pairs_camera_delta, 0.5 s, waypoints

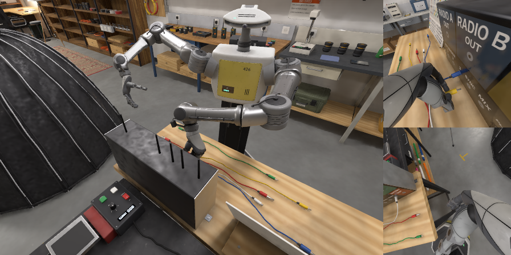R -306 -177 1091, 82 57 2, -55 79 27, 104, tips 9 -10 133, 25 112 135, 7 113 135, -11 113 131. L -16 156 838, -37 80 48, -74 -56 37, 0, tips 18 -40 122, 19 -61 124, 7 -48 68, -11 -47 60. Base. Camera 1576, -3 -77 -64

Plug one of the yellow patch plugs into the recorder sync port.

R: position x=+0 y=+0 z=+0 thumb thumb_x=+0 thumb_y=+0 thumb_z=+0 index index_x=+0 index_y=+0 index_z=+0 middle middle_x=+0 middle_y=+0 middle_z=+0 ring ring_x=+0 ring_y=+0 ring_z=+0 | L: position x=-10 y=+18 z=-1 rotation rx=+0.1 ry=-2.1 rz=-1.3 thumb thumb_x=+2 thumb_y=-16 thumb_z=-7 index index_x=+3 index_y=+15 index_z=-9 middle middle_x=+0 middle_y=+0 middle_z=+0 ring ring_x=+0 ring_y=+1 ring_z=+0 | base forward=+0 left=+0 turn_left=+0.0
